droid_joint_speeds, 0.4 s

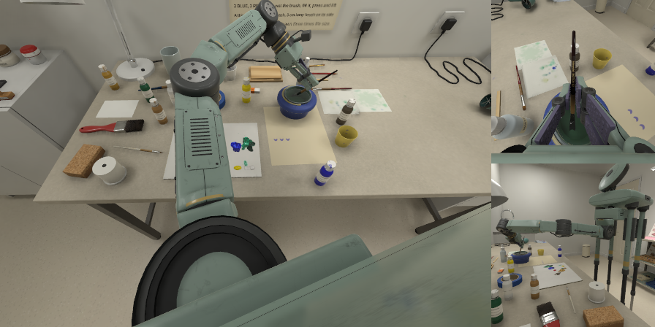R joints 2 97 96 49 30 85 86, 704 -440 127, -54 -55 -63, -71 70 0, 8. Torso joints 569. Base. Head -20 57. Camera 222 -24 535, 51 -19 -84, -34 -94 0

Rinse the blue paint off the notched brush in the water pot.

[-0.18, 0.03, -0.03, 0.45, 0.02, -0.22, -0.15, 1.00, 0.000, 0.000, 0.000, 0.000, 0.00, 0.00]
